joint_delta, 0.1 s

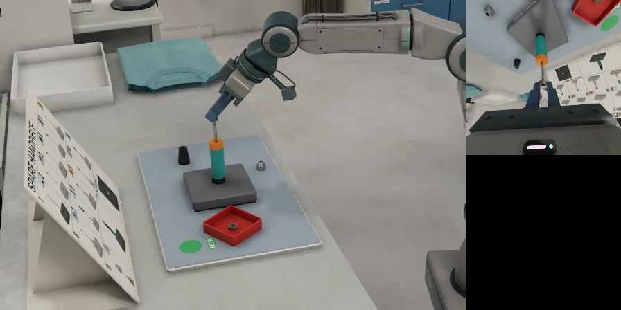R joints -2 7 -7 83 -6 50 11, 634 -67 198, 62 -15 -77, 24 97 1, 14. Torso joints 232. Base. Camera 529 1363 852, 4 -88 -47, -100 -2 -5

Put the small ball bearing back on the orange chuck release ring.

R500500500506500494500487 B500500500
